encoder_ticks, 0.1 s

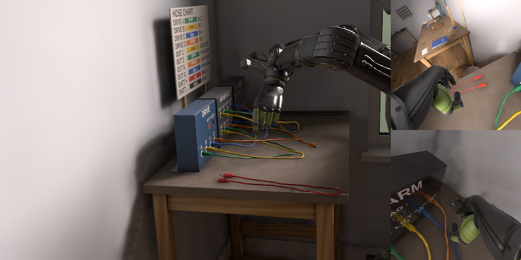R joints 120 49 -123 92 -107 87 -58, 558 -378 102, 20 8 -98, 20 -98 -4, 13, tips 17 27 106, 18 67 108, 7 43 74, -10 40 66, -21 39 59. L joints 128 42 -121 111 -94 104 -27, 469 284 138, 24 0 -97, 1 -100 0, 9, tips 18 -30 106, 18 -65 108, 7 -43 74, -10 -40 66, -22 -39 59. Torso joints 256. Base. Camera 201 1583 504, 32 -91 -26, -95 -31 -7
3415,2610,654,3098,828,3039,1393,13,17,27,106,18,67,108,7,43,74,-10,40,66,-21,39,59,3506,2522,672,3310,978,3230,1746,9,18,-30,106,18,-65,108,7,-43,74,-10,-40,66,-22,-39,59,256,0,0,2048

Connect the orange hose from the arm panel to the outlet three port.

3441,2647,666,3211,809,3007,1334,13,17,27,107,18,67,108,7,43,74,-10,40,65,-21,39,59,3504,2521,671,3310,976,3229,1747,10,17,-30,106,17,-64,107,7,-43,74,-10,-41,66,-21,-39,59,257,0,0,2048
